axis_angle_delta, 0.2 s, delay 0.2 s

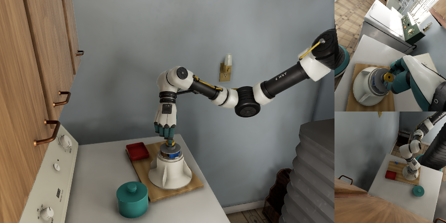R 479 -339 164, -1 0 -100, 35 94 0, 13, tips 15 28 124, 15 66 126, 7 45 63, -10 43 56, -22 42 51. Base. Camera 693 427 634, -23 -88 -40, -97 26 0

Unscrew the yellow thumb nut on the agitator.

position: -0.1 0.1 0.0; rotation: 0.04 0.01 1.00 13.8; gripper: 0.0; thumb: 0.2 1.3 -0.3; index: 0.2 -1.3 -0.3; middle: 0.0 0.0 0.0; ring: 0.0 0.0 0.0; little: 0.0 0.0 0.0
base: 0.0 0.0 0.0
